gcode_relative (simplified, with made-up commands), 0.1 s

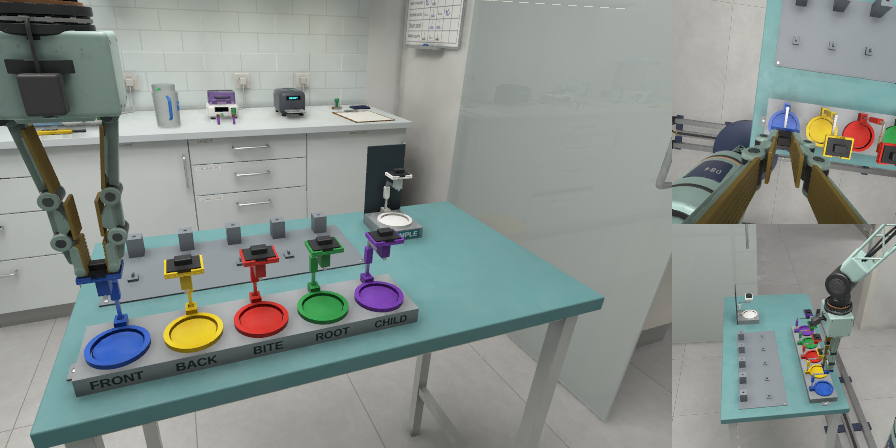R 361 -244 170, 1 0 -100, -1 -100 0, 21. Base. Camera -153 -353 411, 85 -33 -41, -35 -94 2

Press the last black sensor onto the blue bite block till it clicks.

G91 G1 X0.0 Y0.0 Z0.0 A0.0 B0.0 C0.0 S13.0
